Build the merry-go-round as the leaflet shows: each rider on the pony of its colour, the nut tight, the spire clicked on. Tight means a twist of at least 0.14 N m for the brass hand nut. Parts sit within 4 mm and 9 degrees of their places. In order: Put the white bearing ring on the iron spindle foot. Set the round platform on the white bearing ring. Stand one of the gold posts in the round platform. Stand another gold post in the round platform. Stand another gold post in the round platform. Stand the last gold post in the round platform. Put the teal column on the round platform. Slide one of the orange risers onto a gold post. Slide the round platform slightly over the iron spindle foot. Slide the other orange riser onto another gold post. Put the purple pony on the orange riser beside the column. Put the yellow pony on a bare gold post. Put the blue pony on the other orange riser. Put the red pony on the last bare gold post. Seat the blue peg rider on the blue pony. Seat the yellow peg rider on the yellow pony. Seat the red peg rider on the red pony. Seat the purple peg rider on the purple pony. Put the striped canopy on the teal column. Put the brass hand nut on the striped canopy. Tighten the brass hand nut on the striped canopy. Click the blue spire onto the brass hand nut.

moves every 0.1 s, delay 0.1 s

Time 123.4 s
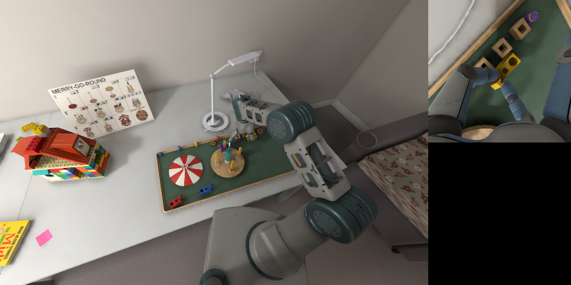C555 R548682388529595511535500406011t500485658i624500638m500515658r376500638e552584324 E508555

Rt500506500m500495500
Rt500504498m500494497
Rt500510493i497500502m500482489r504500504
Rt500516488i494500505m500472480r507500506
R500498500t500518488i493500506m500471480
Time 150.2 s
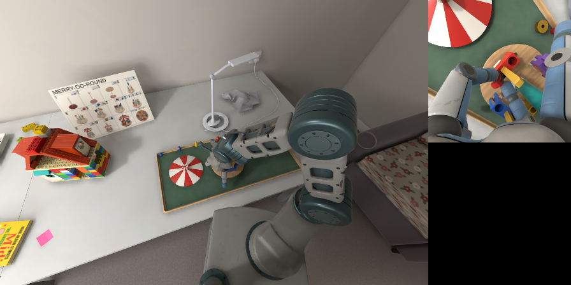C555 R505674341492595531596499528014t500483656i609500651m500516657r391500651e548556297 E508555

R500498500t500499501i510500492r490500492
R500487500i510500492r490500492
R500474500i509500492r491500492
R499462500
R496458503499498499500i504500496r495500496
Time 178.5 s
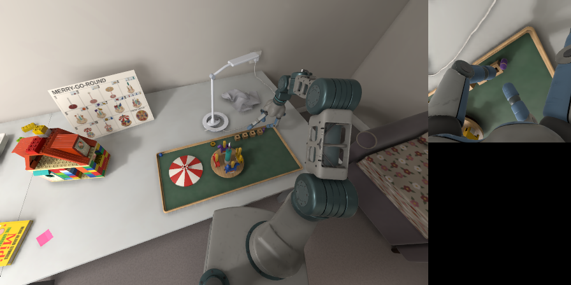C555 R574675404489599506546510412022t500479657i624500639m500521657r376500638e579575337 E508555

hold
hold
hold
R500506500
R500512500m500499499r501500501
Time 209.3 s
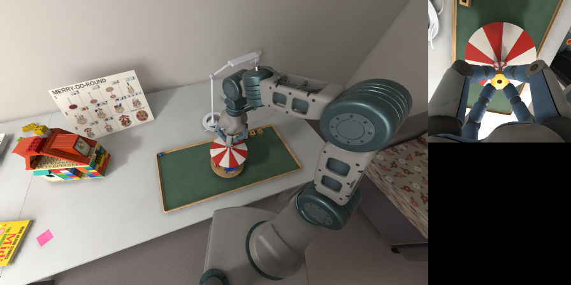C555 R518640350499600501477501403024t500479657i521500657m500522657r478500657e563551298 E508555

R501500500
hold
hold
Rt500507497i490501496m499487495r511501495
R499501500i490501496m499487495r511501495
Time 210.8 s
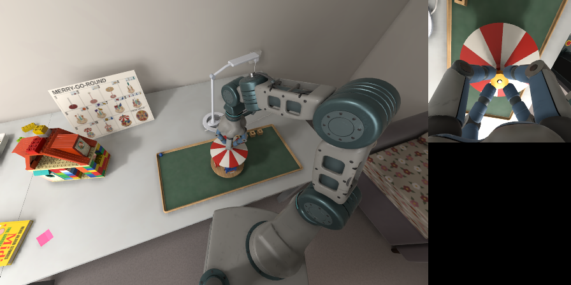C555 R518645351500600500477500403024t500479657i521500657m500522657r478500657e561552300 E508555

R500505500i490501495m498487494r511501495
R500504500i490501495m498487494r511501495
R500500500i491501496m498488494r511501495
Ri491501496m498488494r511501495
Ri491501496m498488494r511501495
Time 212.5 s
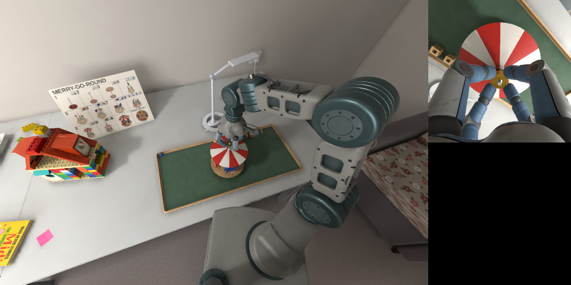C555 R518647350500600500400500496024t500479657i522500657m500522657r478500657e561552301 E508555

R500500501500554500500i491501496m498487494r511501495
R500500501500554500500i491501496m498487494r511501495e502503500
R500500501500553500500i491501496m498487494r511501495
R500500501500553500500i491501496m498487494r511501495
R500500501500553501500i491501496m498487494r511501495
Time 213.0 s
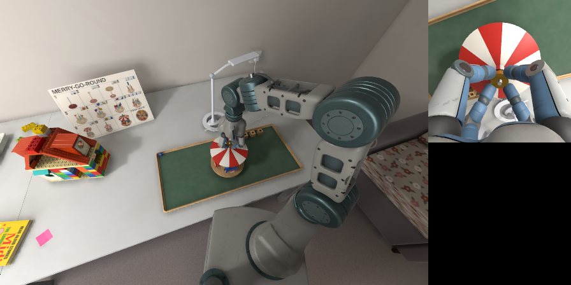C555 R518646350500600500443501583024t500479657i522500657m500522657r478500657e561552301 E508555

R501500501500553501500i491501496m498487494r511501495
R501500501500553500500i491501496m498487494r511501495
R500500501500553500500i491501496m498487494r511501495
R500500501500553500500i491501496m498487494r511501495
R501500501500554500500i491501496m498487494r511501495
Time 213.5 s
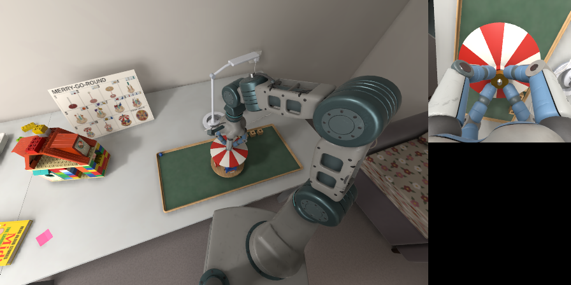C555 R518646350500600500539500592024t500479657i522500657m500522657r478500657e561551301 E508555

R501500501500554500500i491501497m498487494r511501495
R501500500500553500500i491501497m498487494r511501495
R500500500500553500500i491501497m498487494r511501495
R500500500500553500500i491501496m498487494r511501495
R501500500500553500500i491501496m498488494r511501495
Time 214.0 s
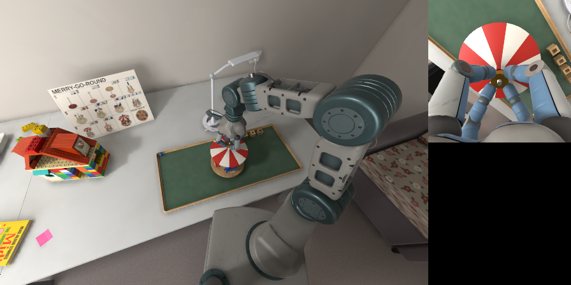C555 R518646350500600500599500516024t500479657i522500658m500522657r478500657e561551301 E508555

R501501500500552500500i491501496m498487494r511501495
R500500500500545500500i491501496m498487494r511501495
R500500500500536500500i492501496m498488494r511501494
R500500500500521500500i492501496m498488494r511501494
R500500500500508499500i492501496m498488494r512501494
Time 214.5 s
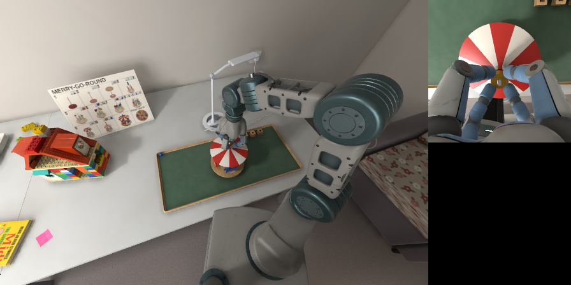C555 R518646350500600500584501446024t500479657i522500657m500522657r478500656e561550301 E508555

Ri491501496m498487494r511501495
Ri492501496m498487494r511501495
Rt500506497i493501497m498490495r509501496
Rt500502499i497500499m499496499r504500499
Rt500499500i501500500m500501500r499500500
Rt500497500i503500500m500503500r497500500
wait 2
R500500500500497500500t500498500i502500500
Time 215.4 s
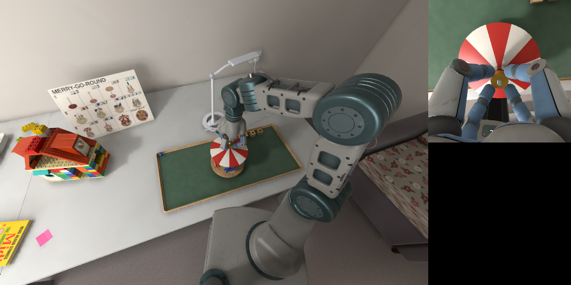C555 R518646350500600500584500445030t500476657i524500657m500525657r475500656e560551301 E508555

R500500500500478500500m500501500
R500501500500455500500r499500501
R500501500500444500500i501500500
R500500500500442500500m500501500r499500501
R500500500499442500500
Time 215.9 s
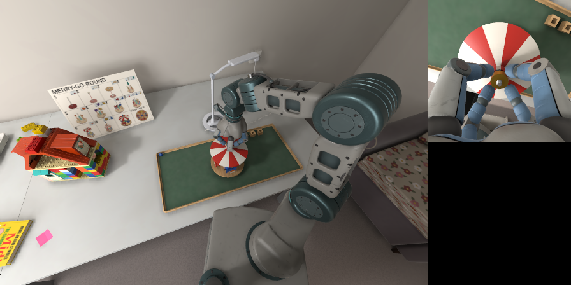C555 R518646350500600500600500509032t500474657i526500657m500526657r474500657e560550301 E508555

R500500500499442500500
R500500500500442500500
R500500500500442500500
R500500500500441500500
R500501501500441500500
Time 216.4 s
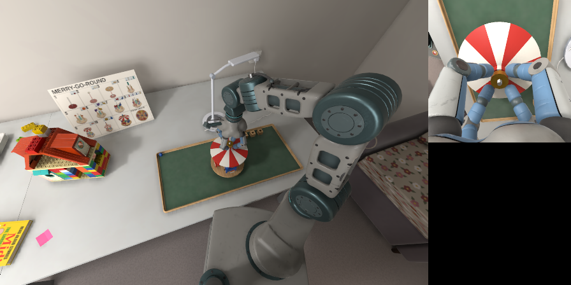C555 R518646350500600500548500588033t500474657i526500657m500526657r474500657e560550301 E508555

R500501500500442500500
R500500500500442500500
R500500500500442499500
R500500500500442499500
R500500500500442500500
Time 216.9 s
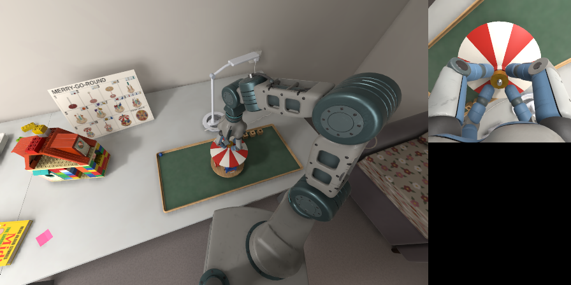C555 R518647351500600500434500575033t500474657i526500657m500526657r474500657e560550301 E508555

R500500500500442500500
R501501500500442499500
R500501500500442499500e501505500
R500500499500442500500
R501500499500442500500
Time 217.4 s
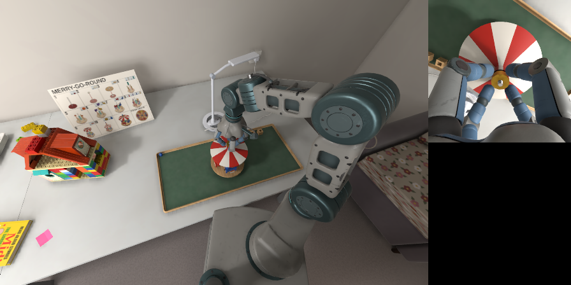C555 R518647351501600500401501486033t500474657i526500657m500526657r474500657e560551301 E508555

R499500500500441500500
R499500500500441500500
R501500500500442500500
R500501500500442500500
R499501500500442500500
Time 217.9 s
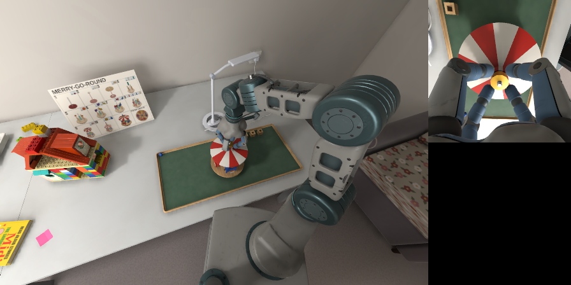C555 R518647351500600500468500405033t500474657i526500657m500526657r474500657e560551301 E508555

R500500500500445500500
R501499500500464500500
R500500500500486500500
R500500500
hold
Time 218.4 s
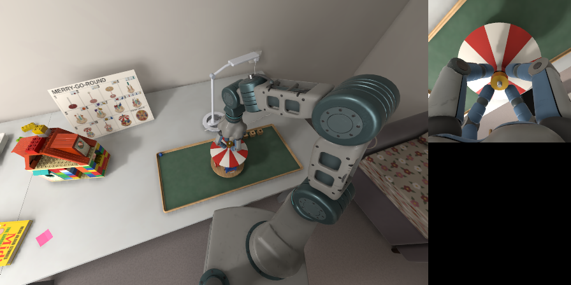C555 R518647350500600500543500410033t500474657i526500657m500526657r474500657e560551301 E508555

Rt500504500i496500500m500496500r505500500
Ri495500500
Rt500504500r505500500
Rt500504500i495500500m500496500r501500500
Rt500502499i496500498m500497499r505500498
Rt500508496i486500493m500486494r515500493
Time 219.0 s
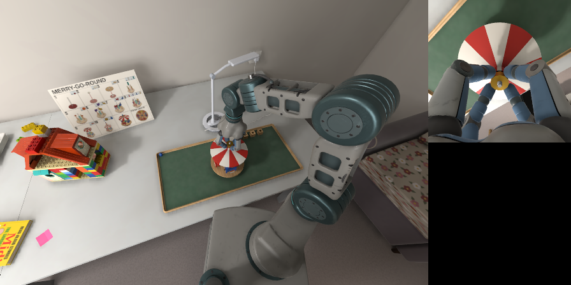C555 R518647350500600500542500409024t500479657i521500657m500522657r478500657e560551301 E508555

Rt500512494i481500490m500481490r521500489
Rr520500490
R500500500500503500500t500510495
R500500500500520500500
R500500500501540500500
R500500500501551500500t500511495m500482491r520500490
R500500500500553500500t500513494i479500489m500479489r523500488
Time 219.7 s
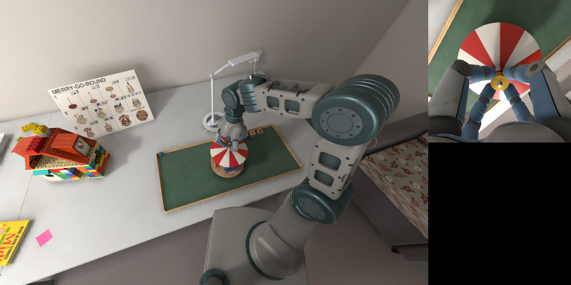C555 R518647350500600501503501400023t500479656i521500657m500522657r479500657e560551301 E508555

R500500500500553500500t500514493i476500487m500477487r525500486
R500500500500553500500t500515492i475500486m500475486r526500485
R500499500500553500500
R500499501500553500500e501503500
R500500501500553500500
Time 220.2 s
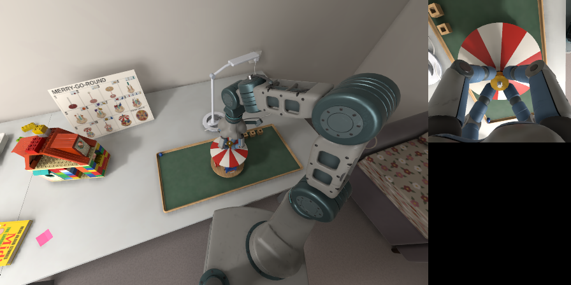C555 R518647350501600500417501444023t500480656i521500657m500521657r479500657e560551301 E508555

R500500500500553500500
R500500501500554500500
R500499501500554500500
R500499501500553500500
R500500501500553500500
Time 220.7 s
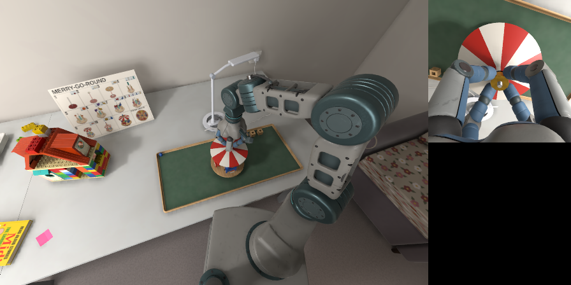C555 R518647350501600500408501540023t500480656i521500657m500521657r479500657e560551301 E508555

R500500501500553500500
R500499501500553500500
R500499501500553500500
R500500501500553500500
R501500501501553500500
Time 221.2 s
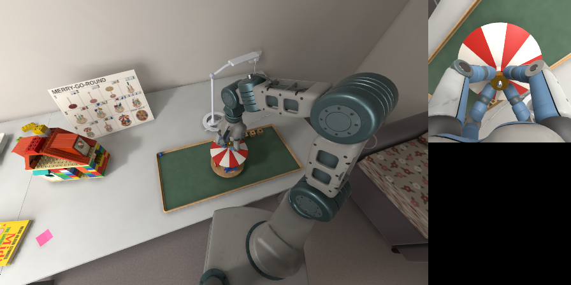C555 R518647350500600499474501597023t500479656i521500657m500521657r479500657e560551302 E508555

R501499501501553500500e503502498
R501500501500554500500
R501500501500554501500
R501500501500553500500
R501499500500553500500
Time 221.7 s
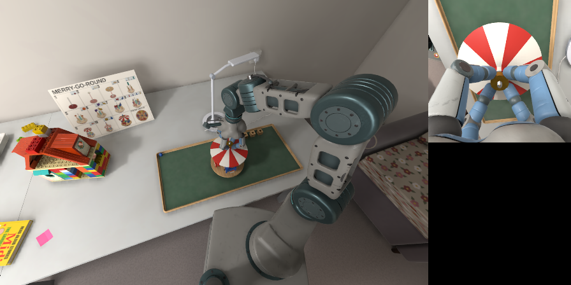C555 R518648350500600500575500566023t500479656i521500657m500521656r479500657e560551301 E508555

R501500500500553500500
R501500500500553500500
R501500500500553500500
R501500500500552500500
R501500500500539500500
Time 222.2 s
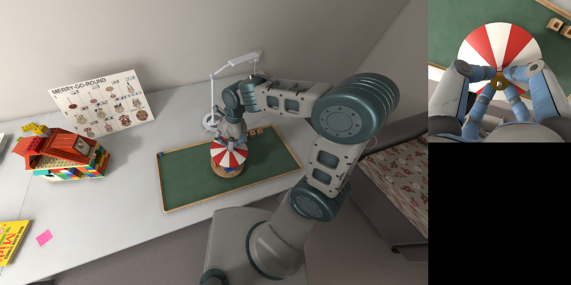C555 R518648350500600500599500483023t500479656i521500657m500521657r479500657e560551301 E508555

R501500500500524500500
R500499500500511500500
hold
R500500500500500500500t500513494i477500487m500478488r523500487
Rt500509496i482500491m500483491r518500491
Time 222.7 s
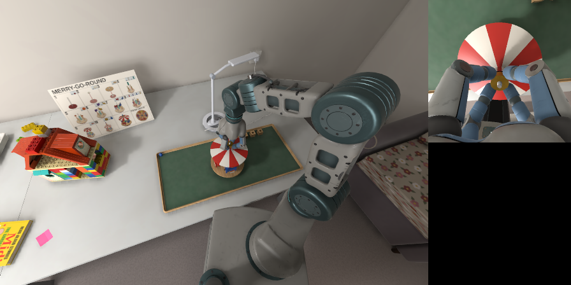C555 R518648350500600500583500445025t500479657i521500657m500522657r478500657e560550301 E508555

Rt500507497i486500493m500486493r515500493
Rt500503499i494500498m500495498r506500498
Rt500499500i501500500m500501500r499500500
Rt500497500i503500500m500503500r497500500
R501500500
hold
R500500500500497500500
R500500500500478500500
R500500500500456500500
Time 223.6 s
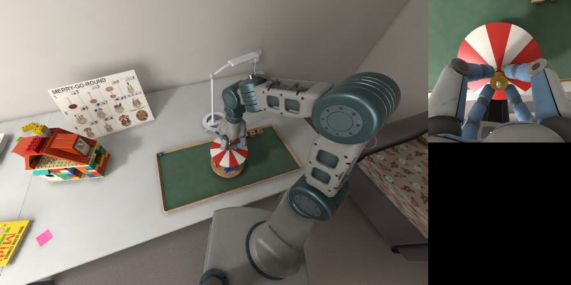C555 R518648350500600500586500450030t500476657i524500657m500525657r475500657e560550301 E508555

R500500500500444500500i501500500r499500500
R500499500501442500500
R500499500501442500500
R500500500500442500500i501500500
R500500500500441500500e502505500
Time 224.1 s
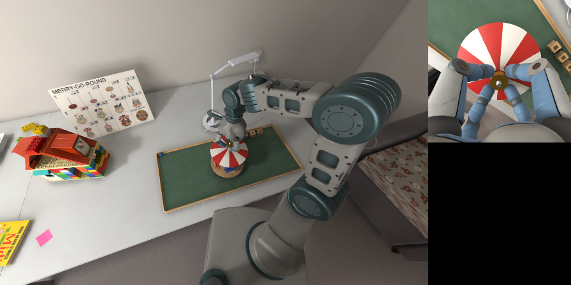C555 R518648350500600501587500549030t500476657i525500657m500525657r474500657e560550301 E508555

R500500500500441500500
R501499499500442500500
R499500501500442500500
R499500501500442500500
R501500500500442500500
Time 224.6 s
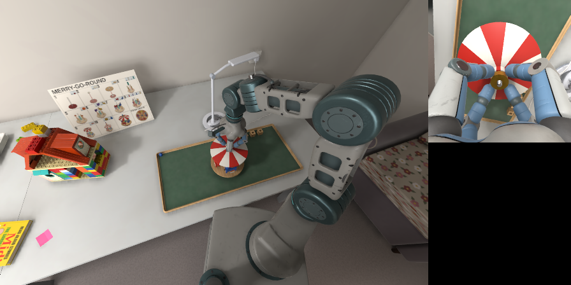C555 R518647350499600500506500600030t500476657i525500657m500525657r474500657e561551301 E508555

R501500500500442500500
R500500500500442500500
R499500500500442500500t500499500m500501500
R500500499501441500500
R500500500501441500500t500499501i501500500m500501501r499500500
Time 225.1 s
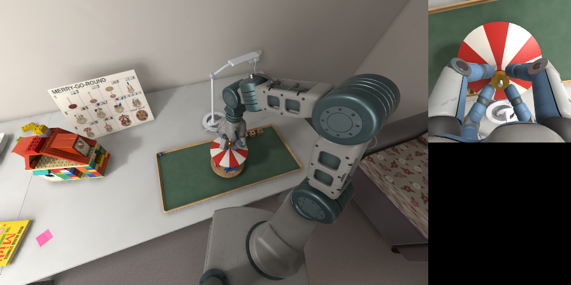C555 R518647351499600499414500551030t500475657i526500657m500525657r474500657e560551301 E508555

R500499500500442499500t500499501
R499500500500442499500
R500500500500442500500
R501500500500442500500
R500500500501442500500
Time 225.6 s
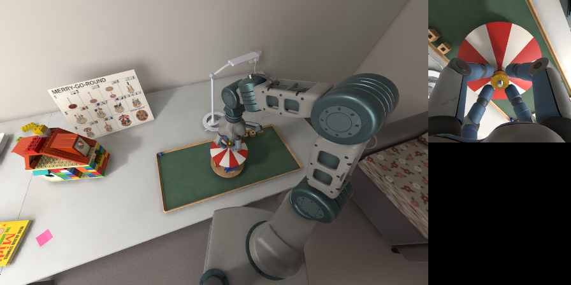C555 R518647351500600499422500437033t500474658i526500657m500526658r473500657e560551301 E508555

R500500500501442500500
R500499499500442500500
R500499500500442500500
R500500500500444500500
R500500500500464500500
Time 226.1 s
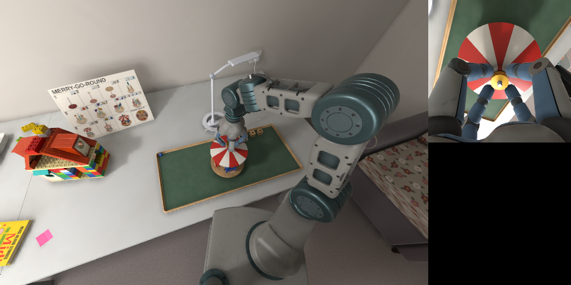C555 R518647350500600500510500401033t500474658i526500657m500526658r473500657e560551301 E508555

R500500500500487500500
hold
hold
Rt500505500i496500500m500495500r505500500
hold
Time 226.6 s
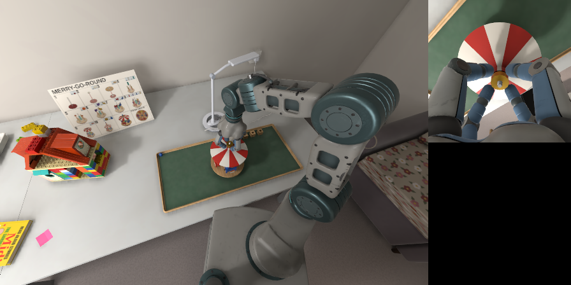C555 R518647350500600500541500409032t500475658i526500657m500525658r474500657e560551301 E508555

Rt500505500i496500500m500494500r505500500
Rt500501500i496500501m500499500r505500500
Rt500501499i500500501m500498499r501500499
Rt500507497i491500496m500488495r510500496
Rt500514493i481500489m500478489r520500489
Rt500519490i473500484m500471483r527500484
R501500500500502500500i475500485m500472484
R501499500501520500500t500517491r526500485e502502498
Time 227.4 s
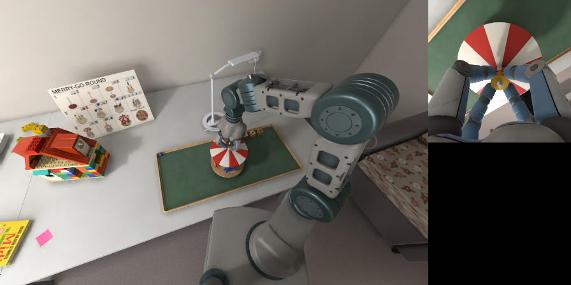C555 R518647350500600500541500409023t500480657i521500657m500521658r479500657e560551301 E508555

R501499500501541500500
R500499500500551500500i476500486
R500499500499553500500
R500499500500553500500
R500499500500553500500
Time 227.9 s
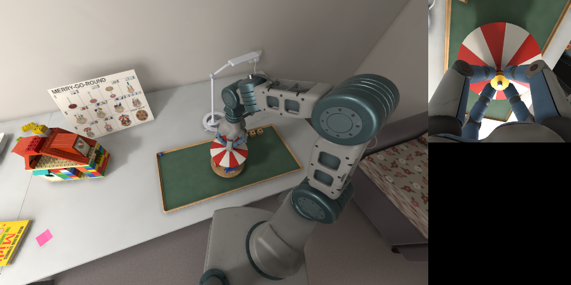C555 R518647350500600500472500404023t500480657i521500657m500521658r479500657e560551301 E508555

R500499500500553500500
R500499500500553500500
R500499500500553500500
R500499500500553500500e501503500
R500499500500553500500
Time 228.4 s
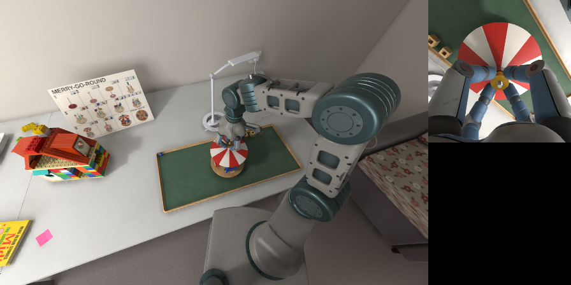C555 R518647350500600500402500481023t500480657i521500657m500521658r479500657e560551301 E508555

R500499500500553500500
R500499501499553500500
R500499501500553500500
R500499501500553500500
R500499501500554500500
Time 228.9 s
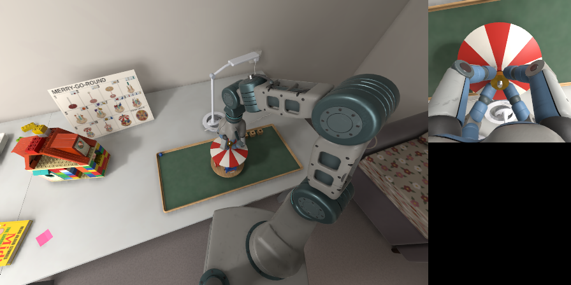C555 R518648350500600500431500573023t500479657i521500657m500521657r479500657e560551301 E508555

R500499501500554500500
R500499501500553500500
R500499501500553500500
R500499501500553501500
R500499501500553501500
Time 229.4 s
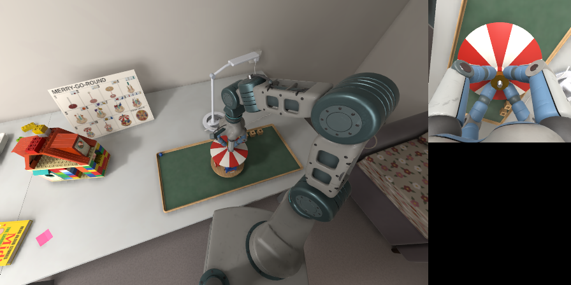C555 R518648350500600500525500597023t500479657i521500657m500521657r479500657e560550301 E508555

R500499501500553500500
R500499501500553500500e502502499
R501499501500553500500
R501499500501553500500
R500500501500554500500
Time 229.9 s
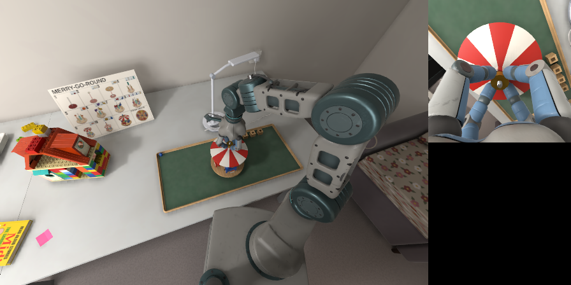C555 R518648350500600500591500541023t500479657i521500657m500521657r479500657e560551302 E508555

R501499501500554500500
R501499500500551500500
R501500500501538500500
R501499500501522500500
R501499500500510500500
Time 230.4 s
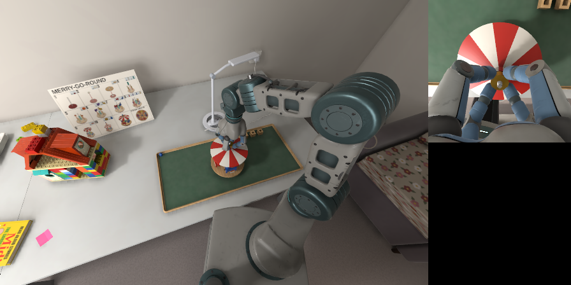C555 R518648350500600500586500450023t500479657i521500657m500521657r479500657e560550301 E508555

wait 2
Rt500513494i480500489m500478488r521500489
Rt500505498i492500496m500491496r508500496
Rt500499500i501500500m500501500r499500500
Rt500497500i503500500m500503500r497500500
Rt500497500i503500500m500503500r497500500
R500500500
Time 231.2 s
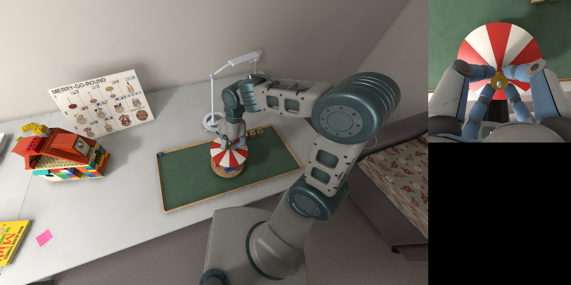C555 R518647350500600500583500445027t500477657i523500657m500523658r477500657e560550301 E508555

hold
Rm500501500
R500500500500498500500t500499500i501500500m500502500r499500500
R500500500500480500500
R500500500500460500500t500499500i501500500r499500500
